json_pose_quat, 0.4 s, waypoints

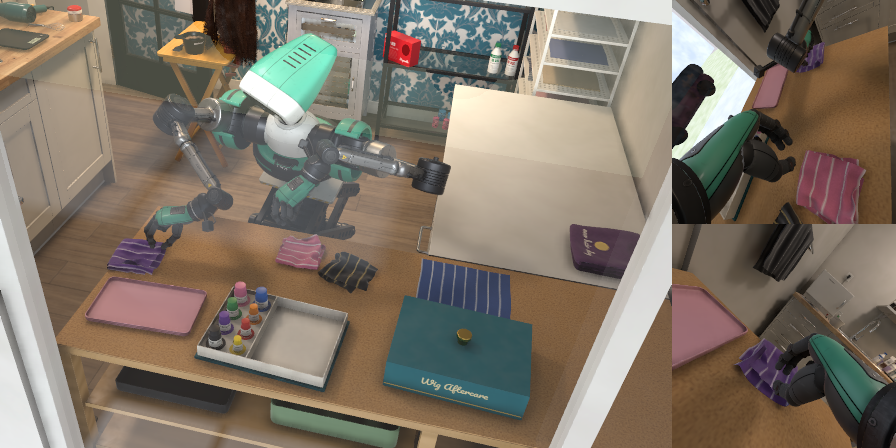R 650 -136 853, 19 -33 -92, 46 -80 38, 14, tips 15 32 124, 24 61 125, 6 61 125, -10 40 66, -22 39 60. L 486 175 945, -1 0 -100, -80 60 0, 17, tips 15 -31 124, 24 -63 125, 7 -62 125, -10 -41 66, -21 -39 59. Base. Camera 1789 809 1993, -76 -29 -59, -40 91 7
{"right": {"position": [0.650, -0.136, 0.853], "rotation": [0.189, 0.948, 0.250, 0.049], "gripper": 0.014, "thumb": [0.015, 0.032, 0.124], "index": [0.024, 0.061, 0.125], "middle": [0.006, 0.061, 0.125], "ring": [-0.010, 0.040, 0.066], "little": [-0.022, 0.039, 0.060]}, "left": {"position": [0.486, 0.175, 0.945], "rotation": [0.004, 0.449, -0.893, 0.000], "gripper": 0.017, "thumb": [0.015, -0.031, 0.124], "index": [0.024, -0.063, 0.125], "middle": [0.007, -0.062, 0.125], "ring": [-0.010, -0.041, 0.066], "little": [-0.021, -0.039, 0.059]}, "base": [0.000, 0.000, 0.000]}

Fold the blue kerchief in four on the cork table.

{"right": {"position": [0.630, -0.118, 0.897], "rotation": [0.073, 0.891, 0.447, 0.020], "gripper": 0.015, "thumb": [0.015, 0.031, 0.124], "middle": [0.006, 0.062, 0.125], "little": [-0.021, 0.039, 0.059]}}
